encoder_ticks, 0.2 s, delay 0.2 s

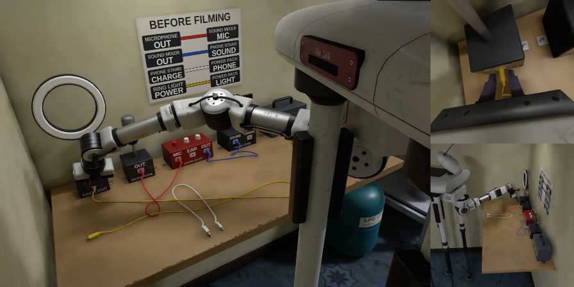R joints -48 99 -117 51 -98 62 -93, 560 713 49, 46 31 -83, 38 -92 -14, 26. Torso joints 634. Base. Camera -315 352 583, 90 -5 -44, -9 -99 -7
1497,3180,720,2632,932,2751,985,26,634,0,0,2048

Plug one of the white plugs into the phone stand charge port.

1512,3220,728,2691,938,2783,1023,26,634,0,0,2048
